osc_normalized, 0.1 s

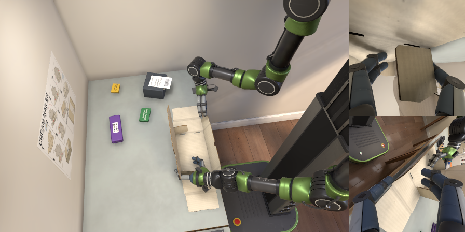R 322 -288 59, 1 81 -59, 32 55 77, 59, tips 0 -39 146, 12 38 146, -12 38 146. L 450 -32 30, 40 -71 -57, 90 43 9, 80, tips 0 49 145, 12 -49 146, -12 -48 146. Base. Camera 549 434 1180, -6 -54 -84, -99 13 -1

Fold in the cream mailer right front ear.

[0.039, 0.069, 0.014, -0.001, -0.003, 0.005, 0.06, 0.000, 0.000, 0.000, 0.000, 0.000, 0.000, 0.000, 0.000, 0.000, 0.000, 0.000, 0.000, 0.000, 0.000, 0.000, -0.26, 0.000, 0.000, 0.000, 0.000, 0.006, 0.004, 0.000, 0.000, 0.000, 0.000, 0.000, 0.000]
